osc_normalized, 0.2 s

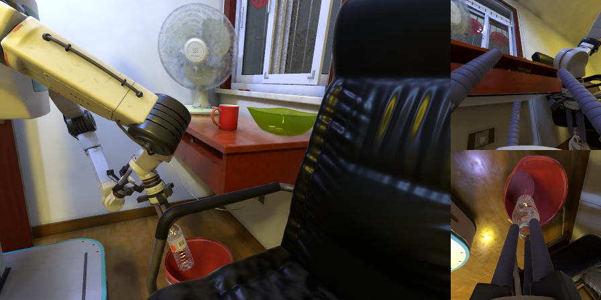R 475 -42 435, 31 -18 -93, 84 52 18, 23. L 407 193 581, 45 -42 79, -69 -72 1, 110. Camera 266 -842 947, 46 85 -26, 88 -47 6

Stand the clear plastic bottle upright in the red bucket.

[0.001, -0.001, -0.017, 0.000, 0.000, 0.000, 0.68, 0.001, -0.001, -0.022, 0.000, 0.000, 0.000, -0.90]
